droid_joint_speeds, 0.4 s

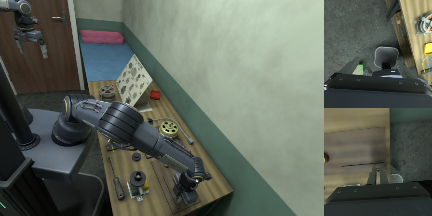R joints -38 -48 -124 79 -42 54 -22, -111 -677 66, -1 0 -100, -87 -49 1, 9. L joints -23 6 -8 102 -19 78 19, 380 201 341, 0 0 -100, 0 -100 0, 110. Torso joints 560. Base. Camera -442 -504 780, 79 -4 -61, 9 -98 18

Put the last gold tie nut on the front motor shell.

[0.32, 0.47, 0.38, 0.50, 0.16, 0.05, -0.16, 1.00, 0.00, 0.00, 0.00, 0.00, 0.00, 0.00, 0.00, 0.00, 0.000, 0.000, 0.000, 0.000]
